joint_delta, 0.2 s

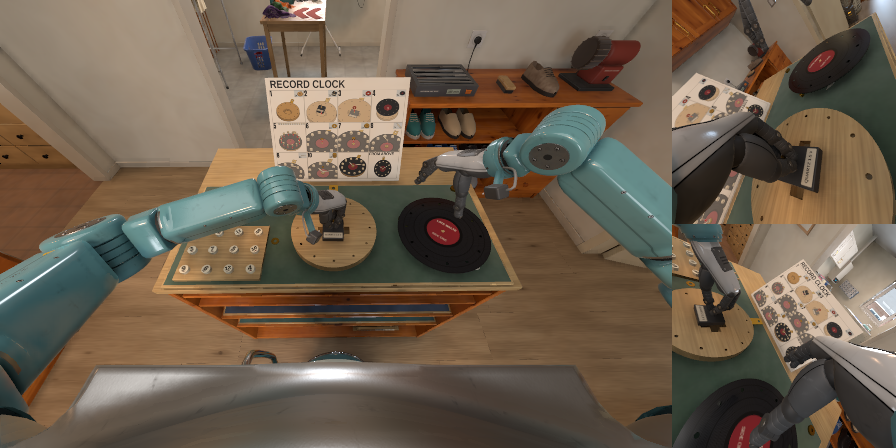R joints 45 55 -36 121 60 -76 18, 464 -230 176, 0 0 -100, 86 51 0, 96, tips 15 -12 123, 21 106 124, 4 106 125. L joints 59 27 -74 107 40 -64 30, 458 11 74, 4 0 -100, -69 72 -2, 0, tips 16 -42 124, 24 -53 126, 6 -48 125. Torso joints 365. Base. Head 0 55. Camera 121 0 551, 57 0 -82, 0 -100 0

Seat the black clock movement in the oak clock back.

Ri500500500 L497500499498498504499500t499496499i499502498m500501499 E499500
